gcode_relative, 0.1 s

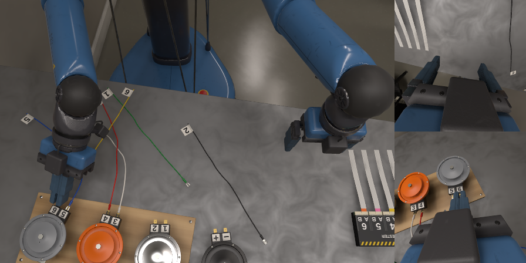R 651 -145 61, 71 -28 -65, -37 -93 0, 4. L 540 367 115, 0 0 -100, 0 -100 0, 94. Camera 774 140 775, -36 -1 -93, -3 100 0

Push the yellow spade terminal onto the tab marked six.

T1 G91 G1 X1.5 Y-1.2 Z-1.2 A0.0 B-1.0 C0.0 S4.0
